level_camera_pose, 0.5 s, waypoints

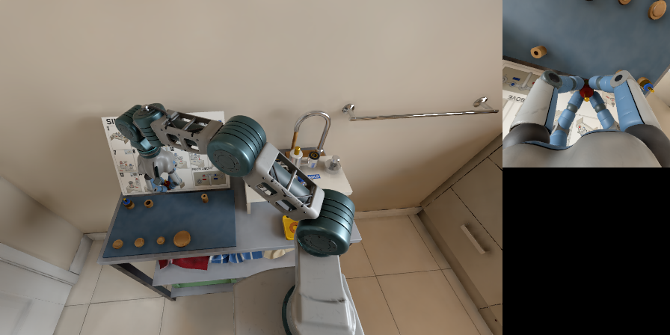R -290 603 434, -1 100 1, -92 -1 38, 18, tips 0 -18 156, 19 0 157, 0 19 157, -18 0 157. Base. Head -5 50. Camera 722, 0 77 64, 100 0 0
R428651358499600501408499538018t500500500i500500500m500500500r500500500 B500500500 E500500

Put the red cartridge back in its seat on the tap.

R456640364500600500400500499003t500523487i466500477m500465476r533500477
